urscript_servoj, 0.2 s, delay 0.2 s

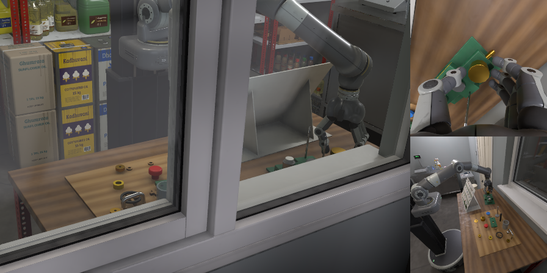R joints -17 66 7 51 -28 74 -28, 753 259 894, 1 0 -100, 86 51 1, 54, tips 0 -40 176, 30 37 178, 0 38 179, -30 37 178. Torso joints 803. Base. Camera 1800 -945 1641, -75 51 -43, 54 84 6
servoj([-0.3030, 1.1489, 0.1281, 0.8905, -0.4953, 1.2992, -0.4812])
rq_move(164)
set_thumb([0.000, -0.040, 0.176])
set_index([0.030, 0.037, 0.178])
set_middle([0.000, 0.038, 0.179])
set_ring([-0.030, 0.037, 0.178])
set_torso([0.803])
set_base([0.000, 0.000, 0.0000])

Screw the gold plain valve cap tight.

servoj([-0.2509, 1.1645, 0.2572, 0.8801, -0.6389, 1.3210, -1.2710])
set_base([0.000, 0.000, 0.0001])
